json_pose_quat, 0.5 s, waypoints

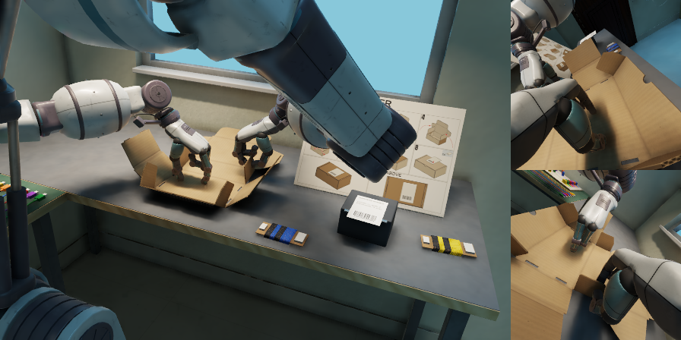R 704 -82 40, 3 0 -100, 7 100 0, 0, tips 24 47 133, 28 65 136, 8 54 88. L 599 62 23, 1 0 -100, -11 99 0, 32, tips 21 -22 153, 22 -94 154, 9 -54 84. Base. Camera -349 -413 575, 86 26 -44, 31 -95 5
{"right": {"position": [0.704, -0.082, 0.040], "rotation": [0.016, 0.037, 0.999, 0.000], "gripper": 0.000, "thumb": [0.024, 0.047, 0.133], "index": [0.028, 0.065, 0.136], "middle": [0.008, 0.054, 0.088]}, "left": {"position": [0.599, 0.062, 0.023], "rotation": [0.005, -0.057, 0.998, 0.000], "gripper": 0.032, "thumb": [0.021, -0.022, 0.153], "index": [0.022, -0.094, 0.154], "middle": [0.009, -0.054, 0.084]}, "base": [0.000, 0.000, 0.000]}

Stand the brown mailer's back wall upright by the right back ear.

{"right": {"position": [0.655, -0.077, 0.055], "rotation": [0.067, 0.039, 0.997, -0.002], "thumb": [0.026, 0.063, 0.124], "index": [0.032, 0.047, 0.123], "middle": [0.009, 0.054, 0.081]}, "left": {"position": [0.597, 0.064, 0.003], "rotation": [0.003, -0.057, 0.998, -0.002], "gripper": 0.017, "thumb": [0.022, -0.026, 0.153], "index": [0.022, -0.091, 0.154]}}
